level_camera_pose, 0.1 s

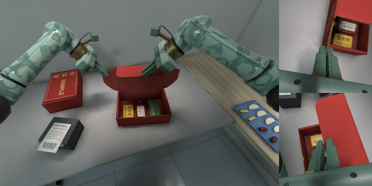R 23 298 376, -65 75 7, -2 -11 99, 6. L -153 348 432, 59 81 3, 7 -1 -100, 2. Base. Head 0 48. Camera 548, 0 74 67, 100 0 0
R506575344435575507498489599006 L462587358559581503507499400002 B500500500 E500500

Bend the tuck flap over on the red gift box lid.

R506580345436576509499488599007 L462587358558581503506499400000
